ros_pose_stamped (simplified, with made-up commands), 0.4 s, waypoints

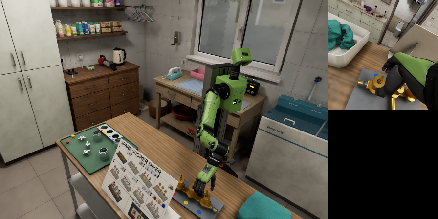R 609 -572 932, 16 4 -99, 22 -98 0, 57, tips 15 11 125, 21 83 125, 4 83 125, -13 84 122. Base. Camera 1180 -1098 1775, -79 38 -47, 42 91 3
pose: {position: {x: 0.6088, y: -0.5716, z: 0.9319}, orientation: {x: -0.991, y: -0.108, z: -0.082, w: 0.009}}
gripper: {position: 0.0574}
thumb: {thumb_x: 0.0147, thumb_y: 0.0106, thumb_z: 0.1246}
index: {index_x: 0.0207, index_y: 0.0834, index_z: 0.1252}
middle: {middle_x: 0.0039, middle_y: 0.0828, middle_z: 0.1248}
ring: {ring_x: -0.0127, ring_y: 0.0836, ring_z: 0.1218}
base: {forward: 0.0000, left: 0.0000, turn_left: 0.000}

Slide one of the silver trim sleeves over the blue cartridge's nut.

pose: {position: {x: 0.6015, y: -0.5746, z: 1.0054}, orientation: {x: -0.976, y: -0.219, z: -0.014, w: 0.003}}
gripper: {position: 0.0575}
thumb: {thumb_x: 0.0148, thumb_y: 0.0107, thumb_z: 0.1246}
index: {index_x: 0.0206, index_y: 0.0833, index_z: 0.1253}
middle: {middle_x: 0.0040, middle_y: 0.0829, middle_z: 0.1248}
ring: {ring_x: -0.0126, ring_y: 0.0838, ring_z: 0.1218}
base: {forward: -0.0001, left: 0.0000, turn_left: 0.000}
